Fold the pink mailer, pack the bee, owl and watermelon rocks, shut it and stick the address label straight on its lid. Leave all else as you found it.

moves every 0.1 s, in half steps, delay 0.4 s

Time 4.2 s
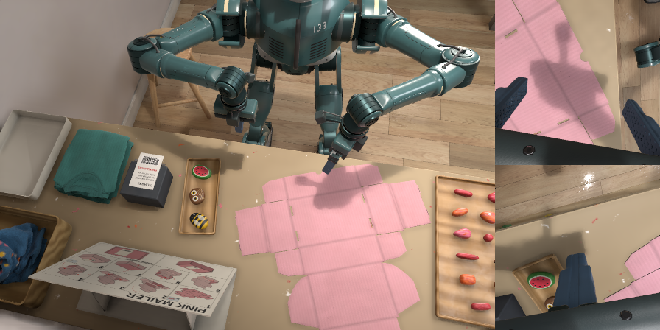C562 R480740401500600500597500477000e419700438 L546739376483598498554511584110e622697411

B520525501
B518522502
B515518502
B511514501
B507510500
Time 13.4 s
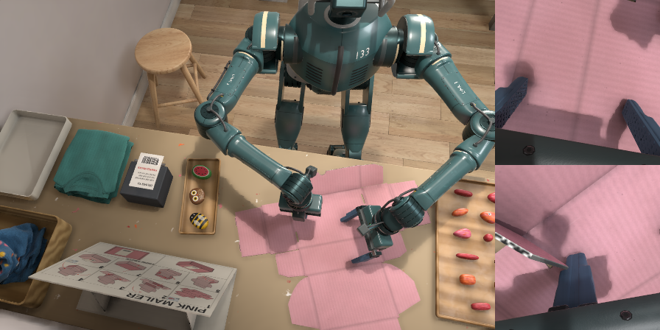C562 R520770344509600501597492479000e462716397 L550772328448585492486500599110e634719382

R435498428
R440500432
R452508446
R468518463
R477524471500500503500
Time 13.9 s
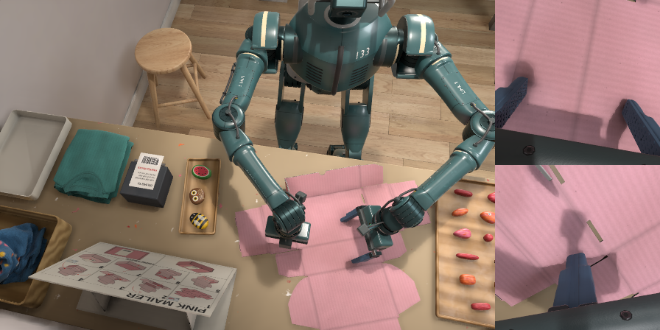C562 R504768325501600500598499479000e473715393 L550772328448585492486500599110e634719382

R482526478
R491528486e555518499
R495526493e530514500
R500518494e514508499
hold
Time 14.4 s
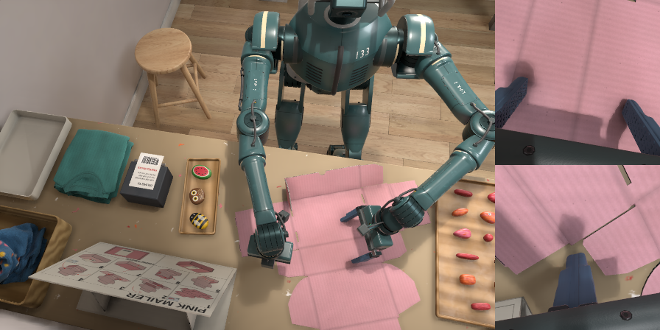C562 R495772316500600500598500479000e490719390 L550772328448585492486500599110e634719382

hold
R514506499e462498501
R526506504e445496501
R520506505e468498503
R513504501e492498503
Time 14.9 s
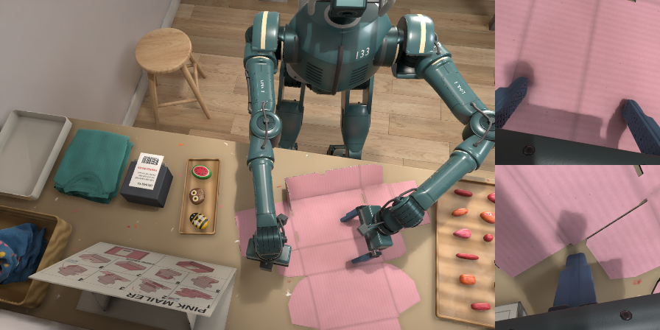C562 R495775315500600500598500479000e494721390 L550772328448585492486500599110e634719382

R513494501
R514484502
R517476502
R521474503
R527472503
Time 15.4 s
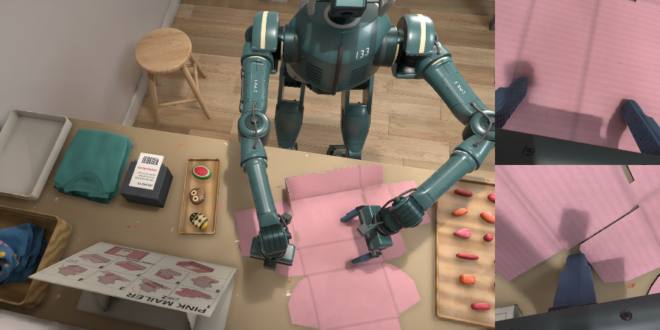C562 R497774316499600499598501478000e487719390 L550772328449585493486500599110e634719382

R531474504
R538476505
R546480506
R558484507
R571492508
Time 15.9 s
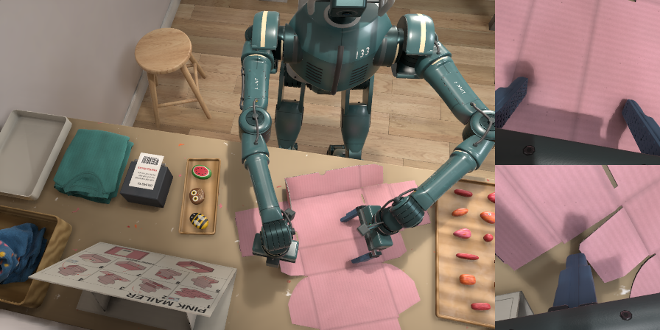C562 R499766316498600499598501478000e488715390 L550772328449585493486500599110e634719382

R570502506
R564512507
R560530505
R550544505
R538556502
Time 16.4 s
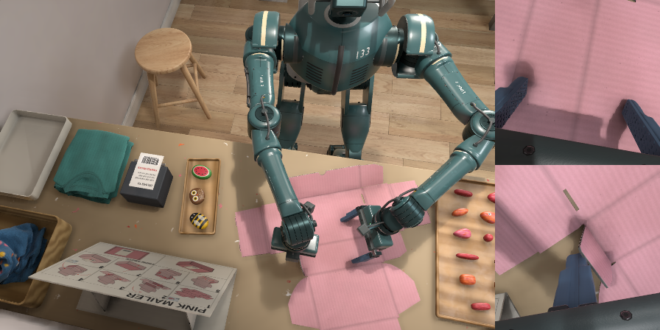C562 R514760318499600500598501479000e495712390 L550772328448585492486500599110e634719382

R526558502
R511540499
R503516497
hold
hold
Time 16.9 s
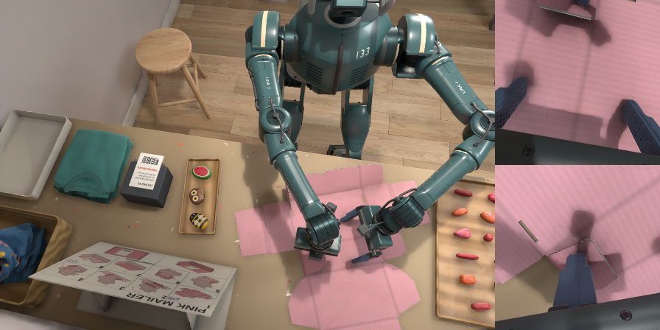C562 R527771320500600500598500479000e501718390 L550772328448585492486500599110e634719382

R492494512
R484480529 L502538504
R477478546 L502522504
R479484556499500499500e396476511 L503502506501502496460
R487496553489500501500 L520476513501502496460
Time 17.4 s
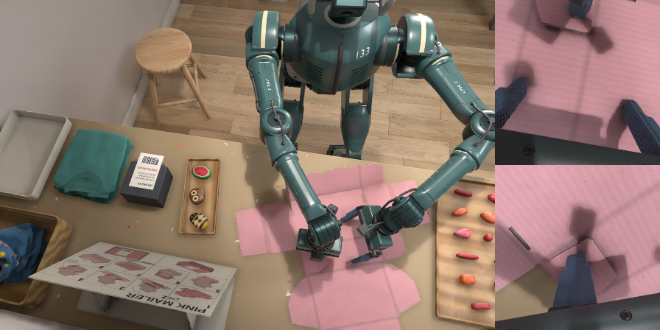C562 R527772321500600500598500479000e497718390 L550772328448585492486500599110e634719382

R492506547479500505500 L539454522500504497460
R496518540479500505500 L554462535497516494460
R497528530483500504500 L562490551495530488460
R498530517 L566500555494534486460
R497524506 L567500558492536485460
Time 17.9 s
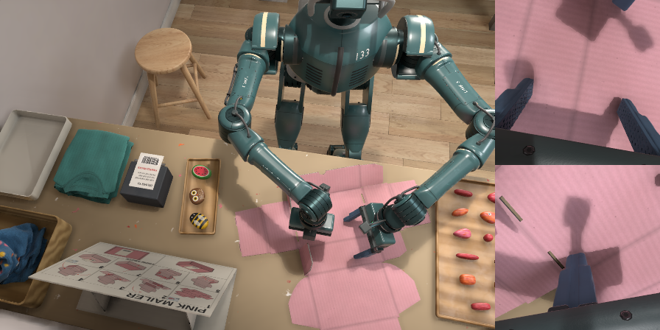C562 R522769335498600491598500479000e471713394 L554766331450587493487500599088e638716384

R500522500500500500500 L567502558493536483460
R500530500 L566502555495536485460
R500532500 L565502553495536485460
L565504553495536485466
L562504554495536485500
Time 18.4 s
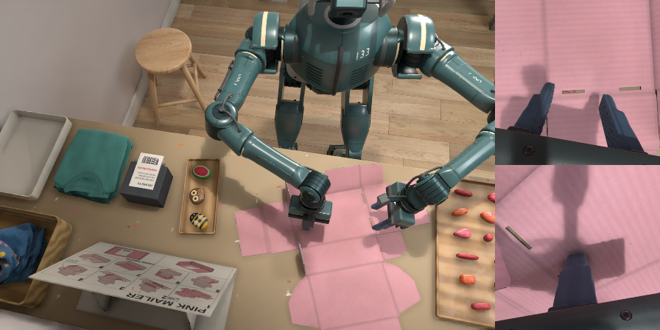C562 R522774339496598482598500479000e465714395 L572765345461592500518507598043e652714392

L557504557495534485500
L542504570495534485500e535494539
L523508582495534485500e524490533
L502508593495534485500
L484510599496534486500
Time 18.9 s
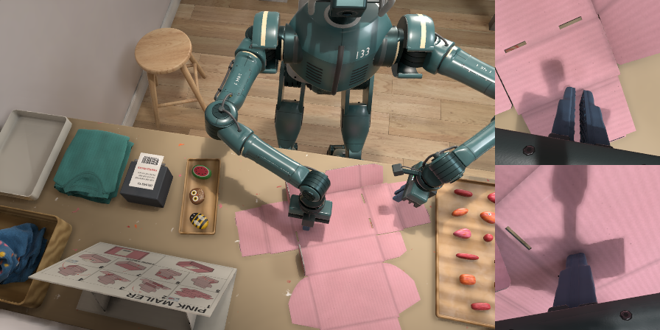C562 R522774339496598482598500479000e465714395 L590765361475597504550509586000e664713402

L466512582495534488500
L449514556494534486500
L426518519495536485500
L415520490496532486500
L441514487498520493500
